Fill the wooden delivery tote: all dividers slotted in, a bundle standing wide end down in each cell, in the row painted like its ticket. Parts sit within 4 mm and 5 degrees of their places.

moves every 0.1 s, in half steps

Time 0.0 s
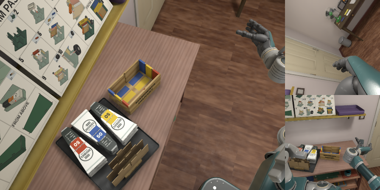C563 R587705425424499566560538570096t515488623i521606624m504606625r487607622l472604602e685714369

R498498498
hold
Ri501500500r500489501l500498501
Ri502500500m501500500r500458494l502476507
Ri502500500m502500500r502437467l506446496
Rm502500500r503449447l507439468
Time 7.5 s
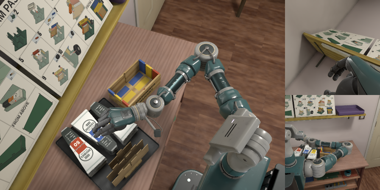C563 R449739334422553467448416486030t515525624i523569626m506569625r490540566l479539559e552739415

R455582489443542430500e424480473
R471590480457542433500e422470468
R486590471472538436500e420462462
R503584462488534439500
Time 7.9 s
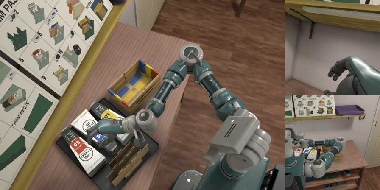C563 R443758330443574464418451530030t515525624i523569626m506569625r490540566l479539559e536734409

R517574457500528442500
R531570458508524446500e428444445
R538564467516524449500e432434441
R546554475521522453500e440440440
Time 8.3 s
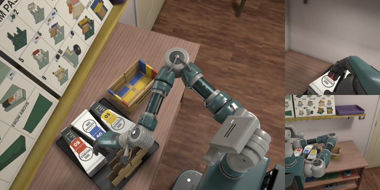C563 R448773323469592475413483545030t515525624i523569626m506569625r490540566l479539559e521724398

R551548482523520456500e448456440
R553536490527520462500e456454443
R554528496528518466500e462460445
R552520500528516470500e468466448
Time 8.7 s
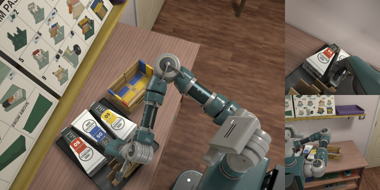C563 R460782322494600495417498556030t515525624i523569626m506569625r490540566l479539559e511716386

R548514503526516472500e473468452
R544508505526514476500e477472454
R538504505524512480500e481476459
R534502504521508483500e484482465
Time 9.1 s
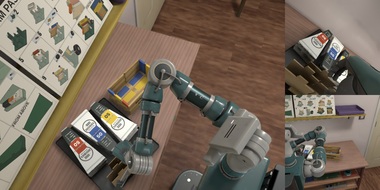C563 R470784324511599512423501564030t515525624i523569626m506569625r490540566l479539559e507710377

R528498504517508487500e488486469
R522498504513506491500e492492477
R514498501508504495500e495492486
R508498501506502496500
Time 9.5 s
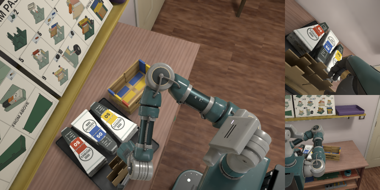C563 R475784325519596521426500567030t515525624i523569626m506569625r490540566l479539559e505707372

hold
hold
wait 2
R502500498
R504500496
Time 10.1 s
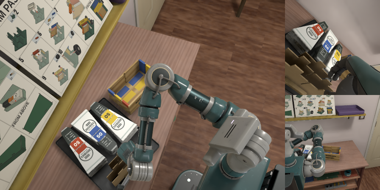C563 R475784325520596522426500568030t515525624i523569626m506569625r490540566l479539559e505707371

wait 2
R502500498
hold
R502506498t500504500i500496500m500496500
R504522496t500505500i500495500m500495500
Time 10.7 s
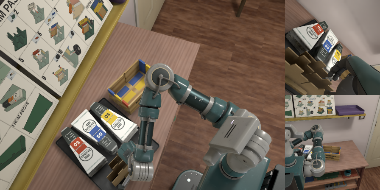C563 R475784325520596522426500568028t515525624i523569626m506568625r490540566l479539559e504707371

R506540494500500502500t500505500i500494500m500495500
R504554496t500505500i500494500m500495500
R504560496t500504500i500494500m500495500
R502558498500502500500t500504500i500494500m500495500
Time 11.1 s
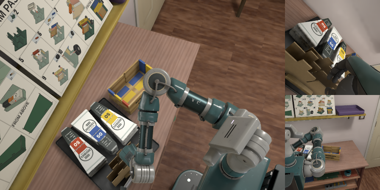C563 R476794325519596522426499568015t515532624i524561626m506561626r490540566l479539559e502714370

R502552496t500504500i500494500m500495500
R502538498t500504500i500494500m500495500
R502524498t500505500i500494500m500495500
R500512498t500505500i500495500m500494500
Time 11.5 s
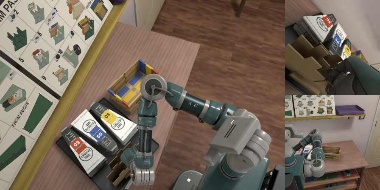C563 R476803325519596521427500568003t515536625i524554626m506555626r490540566l479539559e500719369

Rt500505500
Rt500503499i499496499m500499499
Rt501508497i499495498m500498498r500500498l500500499
Rt502512495i498493497m500495497r500500497l501500497
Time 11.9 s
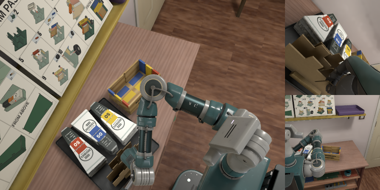C563 R476803325519596521427500568000t515538625i524552626m506553625r490540565l479539559e500720369

Rt502513495i498493497m500495497r500500497
R502500498t502513495i498491496m500494497r500500497l501501497
Ri498491497r500500497
R502494498r500500497l500500498e502492502
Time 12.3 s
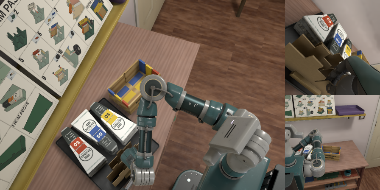C563 R476803325519596521427500568000t515539624i524552626m507552625r490540561l479540555e500720369

R502476498t501513496r500500497l500500498e506476504
R500454498
R500428498m499495498r500501497l500501498
R500408498
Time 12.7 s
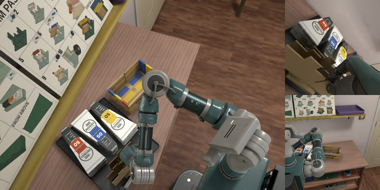C563 R476793325519596521427499568000t515539624i524551626m507552625r491540558l479540553e502714370

R502394498
R502388502t502513495r499501499l500501499e533424514
R501388514e547404511
R502402534e556416526
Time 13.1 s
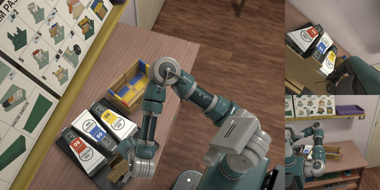C563 R476770327519596521427499568000t515539624i524551626m507553625r490541557l478541551e509698372

R505434567502500500500r500501499l500501499
R507468597504498500500e560500582
R506492613
R506500615504500500500
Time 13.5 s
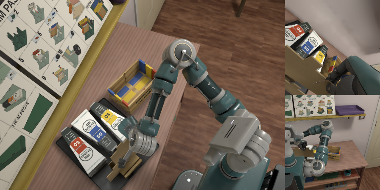C563 R477764347519595523426498567000t515539624i524551626m507553625r490542556l478542551e522694387

R506502613504500500500
R506502611504500500500
R506502611504498500500e580514560
R506502611504498500500
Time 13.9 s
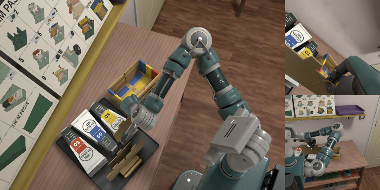C563 R479765370519595525426497567000t515539624i524551626m507553625r490542556l478542551e537698401

R506500611504500500500
R506502611504500500500
R506502613506500500500e576524537
R508502611e574522531
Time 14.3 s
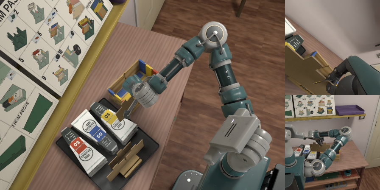C563 R480766394519594528426495567000t515539624i524551626m507553625r490542556l478542551e553702411

R506500611504498502500e570522525
R506500609504498500500
R506502607t503513496m499494497r500501500
R505508593504500500500
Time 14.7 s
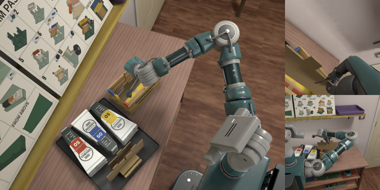C563 R481766414519594529425495566000t515539624i524551626m506553625r490542556l478542551e566707415

R504520562504500502500
R504524530
R501516508
hold
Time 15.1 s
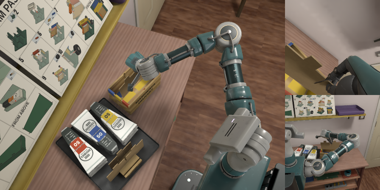C563 R482770423519593531425493566000t515539624i524551626m506553625r490543556l478542551e570711416

hold
hold
hold
hold
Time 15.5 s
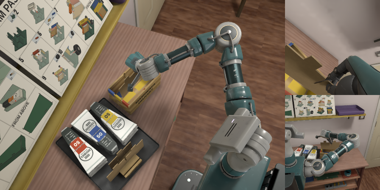C563 R482770423518593531425493566000t515539624i524551626m506553625r490543556l478542551e570711416

hold
hold
R502506496500502504500
R502516494500504506500e500502500
R502520496500504506500e498504500
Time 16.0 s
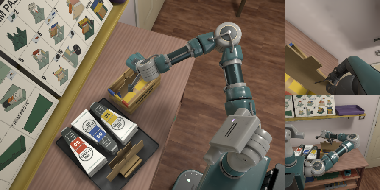C563 R482772423517594530426492567000t515539624i524551626m506553625r490543556l478542551e570711417

R502514496
R502514496
R500514496
R500514496
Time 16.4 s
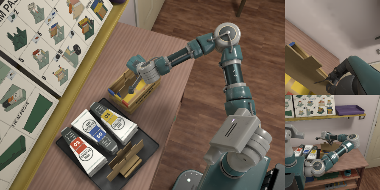C563 R482776423516594530427491568000t515539624i524551626m506553625r490543556l478542551e570712417

R500512496
R500512496
R500512498
R500512498
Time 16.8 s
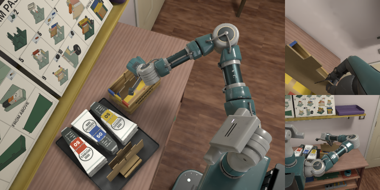C563 R482778423516594530427491568000t515539624i524551626m506553625r490543556l478542551e569713417

R502512498498502502500
R504514500
R504512500498500502500
hold
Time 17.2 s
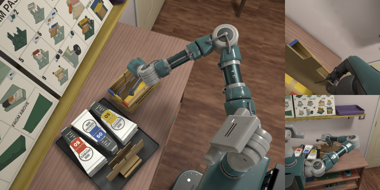C563 R482782423515595529428491568000t515539624i524551626m506553625r490543556l478542551e569715417

R502500498
hold
hold
R502510498498500502500
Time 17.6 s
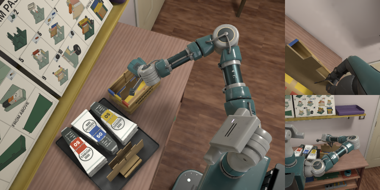C563 R482782423515595528427491568000t515539624i524551626m506553625r490543556l478542551e570715417

R502522500496500504500
R504530502496500506500
R504532502496500506500
R504544500e498512502
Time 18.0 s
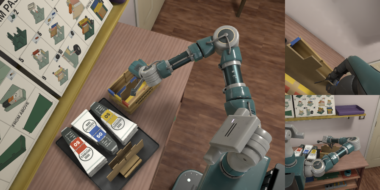C563 R483787424512596526428491568000t515539624i524551626m506553625r490543556l478542551e571718418

R502554498498500502500
R500556496
R502552496e494532504
R502540496e498534504
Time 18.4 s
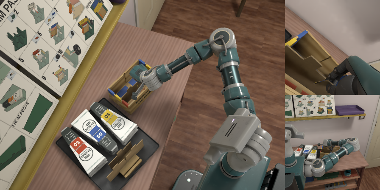C563 R483799424511596525428491568000t515539624i524551626m506553625r490543556l478542551e569722419

R502526498e498526502
R500510498e498512500
Re500506500
hold
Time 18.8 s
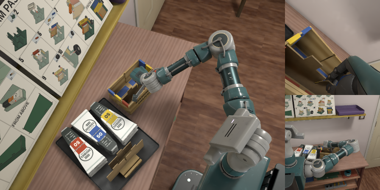C563 R483802424511596525428491569000t515539624i524551626m506553625r490543556l478542551e569726419

hold
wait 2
R502500496t502507498i499495498m500498499
R500502496t499500500i500499500m500499500
Rt500499500i500501500m500501500
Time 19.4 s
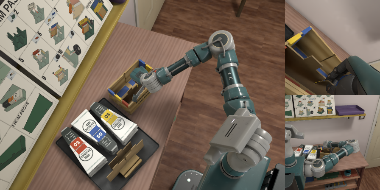C563 R483802424511596525428491568000t515538625i525552626m506553626r490543556l478542551e569726419

R500502498t500498500i500502500m500502500
Rt501498500i500503500m500503500
Rt501498500i500503500m500503500
Rt500492500i500512500m500508500r500500503l500498503
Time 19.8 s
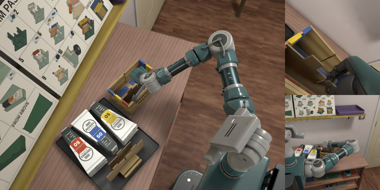C563 R483803424511596525428491569006t516535625i524555626m506556625r490543556l478542551e569726419

R502494496t500490500i500514500m500511500r500499504
R502476498t500493500i499510500r500496505l501498506
R500454496t500497500r500498505l500500504
R499426492r500500504l501500502
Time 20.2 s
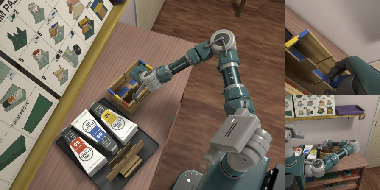C563 R483797424511596525428491568025t515527625i524567626m506567626r490540562l478540556e570725419

R497412480r500501503l500500502e508466497
R490426449500500498500r500500502
R482456415r500500502l500500502
R477482394498500496500
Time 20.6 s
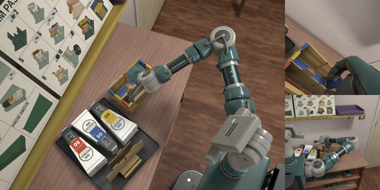C563 R480784412512596525428491568025t515527625i523567626m506567626r490541565l478540558e567719418

R476494388r500500501e423482482
R478498386498500496500l501499501e417482478
R478498386e412486472
R478500386498500496500e408492465
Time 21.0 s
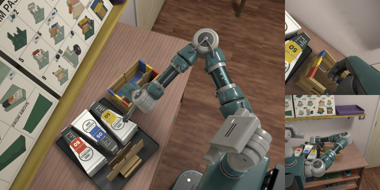C563 R475784390514596524427494568025t515527625i523567626m506567626r490540566l479539559e550715413

R478500388e409494459
R478500388498500496500e409498453
R478500388e412498448
R478500386498500498500e414500442
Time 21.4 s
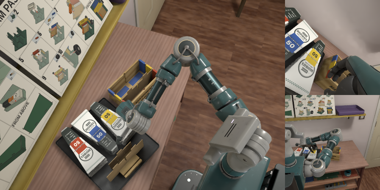C563 R471784367516596523427496569025t515527625i523567626m506567626r490540566l479539560e531714404

R478500386498500498500e416504436
R478500388498500496500e421508432
R478500388e425508426
R478500386498500498500e430506419
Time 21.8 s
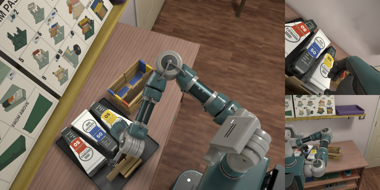C563 R466784345518596522427498569025t515527625i523567626m506567626r490540566l479539560e514715389

R478500388498500498500
R479506394498500498500
R483518405498498498500
R487526429
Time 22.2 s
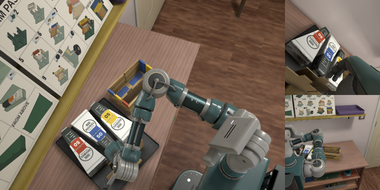C563 R462786326519596521427500568025t515527625i523567626m506567626r490540566l479539560e502718372

R493528457
R497518482500500500500e491522487
Re496514496
hold
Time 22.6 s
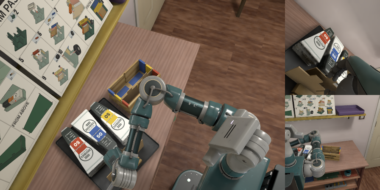C563 R461790320520596521427500568025t515527625i523567626m506567626r490540566l479539560e499722368

hold
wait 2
R502500500
hold
R502500500
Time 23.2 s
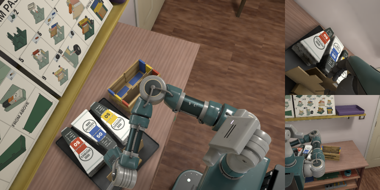C563 R461790321520596521427500568025t515527625i523567626m506567626r490540566l479539560e499722368

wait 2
R502500498
R502510498t500506500i500493500m500494500e498520500
R502528496e498542504
R502546496t500506500i500492499m500494500e498562504
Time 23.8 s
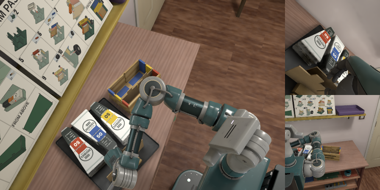C563 R461792321520596521427500568016t515531625i524562626m506562626r490540566l479539560e499726368

R502554496t500505500i500492499m500494500
R502548496t500505500i500493500m500494500e502564502
R502534496t500505500i500495500m500494500e504558502
R502522498t500506500i500495500m500494500e504540502
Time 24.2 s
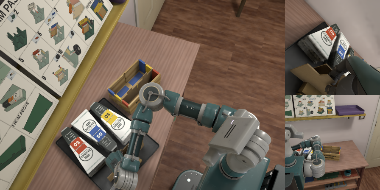C563 R461802320520596521427500568003t515537625i524554626m506555626r490540566l479539560e499738369

R502512498t500506499m500495499e504528502
Rt500504499i499497499m500499499
Rt501508496i498495497m500497497r500500498l500500498
Rt501513495i498493497m499495497r500500497l500500497
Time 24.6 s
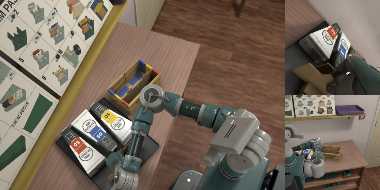C563 R461803320520596521427500568000t515538625i524553626m506553625r490540566l479539559e500742369

Rl501500497
Rr500500497l501501497
Rt502512496i498492497r500500497
Rl500500498
R500490498r500500497l500500498
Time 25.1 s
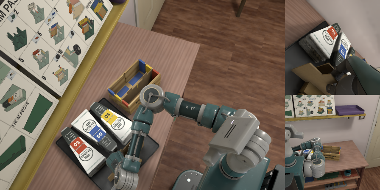C563 R461803320520596521427500568000t515539624i523552626m506553625r490540561l479540555e500742369

R500470498e498480500
R500442500r500501497l500501498e496448500
R502418500
R502398498
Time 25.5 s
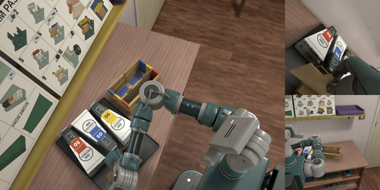C563 R461795321520596521427500568000t515539624i523552626m506553625r491541558l479540553e499734369

R502388498r499501498l500501499e508370495
R502384506e523330494
R503384520502502502500e540332495
R505408546e555376518
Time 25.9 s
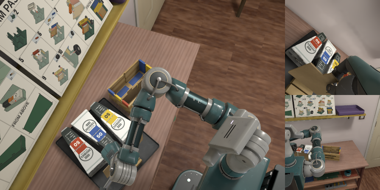C563 R461770322519596521427499568000t515539624i523552626m506553625r490542556l478541551e504706369

R504442584r500502499e561424550
R504476609500500502500e561472579
R506496619e560500588
R508502619502498502500e564508585
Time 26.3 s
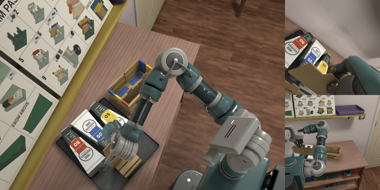C563 R462763342518596521427499568000t515539624i523552626m506553625r490543556l478541551e516696382

R508502617e567510579
R506502615e569512573
R506502615502500502500e569514567
R504502615502500504500e570524563
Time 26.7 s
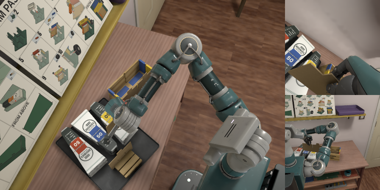C563 R463764366517596522426498568000t515539624i523552626m506553625r490543556l478541551e530698397

R506502617e570532559
R506502617502500502500e570532553
R506502617504498502500e569526545
R506500615e566522537
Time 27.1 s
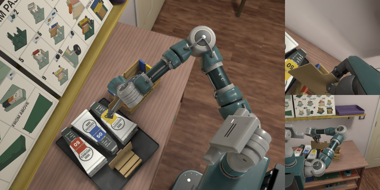C563 R464764391515596522426496567000t515539624i523552626m506553625r490543556l478541551e545704408

R506500615502500502500e562524532
R506502613502500504500e554522526
R504508609e547522521
R504516586e531520514
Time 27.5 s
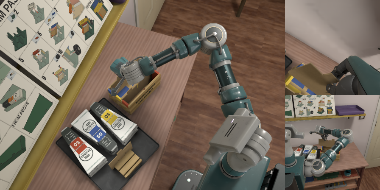C563 R465765412514596523426495567000t515539624i523552626m506553625r490543556l478541551e556708413

R502526552502500502500
R503526520
R502514504
hold
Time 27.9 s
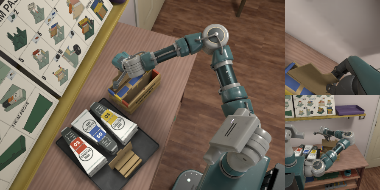C563 R466770422513596524426493567000t515539624i523552626m506553625r490543556l478541551e558711415

R500498496
hold
hold
hold
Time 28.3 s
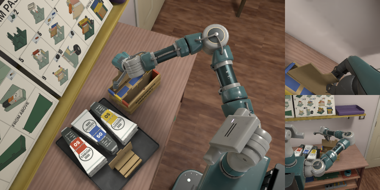C563 R466770422513596524426493567000t515539624i523552626m506553625r490543556l478541551e558711415

R500496494
hold
hold
R500498496
